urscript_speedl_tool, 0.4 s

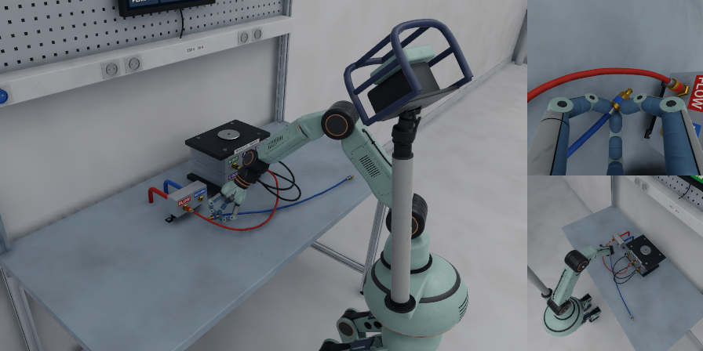R -130 968 1343, -54 82 -19, -68 -28 68, 12, tips 0 -14 132, 13 8 130, -10 7 132. Base. Camera 1009, 2 51 86, 100 -4 0

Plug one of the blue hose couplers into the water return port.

speedl(in_tool([0.010, 0.007, -0.018, 0.00, 0.00, 0.00]), a=5)
rq_move(254)
set_thumb([0.000, 0.003, -0.002])
set_index([-0.008, -0.005, -0.003])
set_middle([0.006, -0.003, -0.004])
set_base([0.000, 0.000, 0.000])
